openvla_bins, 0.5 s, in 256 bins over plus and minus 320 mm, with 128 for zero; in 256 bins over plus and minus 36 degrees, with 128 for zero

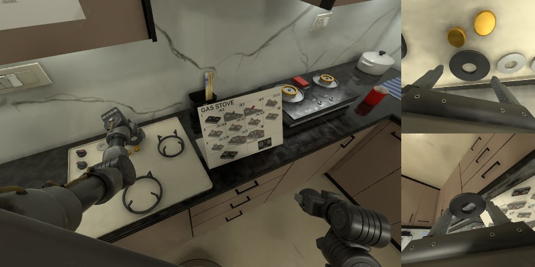R 354 214 581, 14 13 98, -97 -19 16, 77. L -356 9 957, 3 35 94, -100 -5 5, 110. Base. Camera 770, 0 -65 -76

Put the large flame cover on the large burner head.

128 128 128 128 128 128 168 128 132 133 129 128 128 255 128 128 128
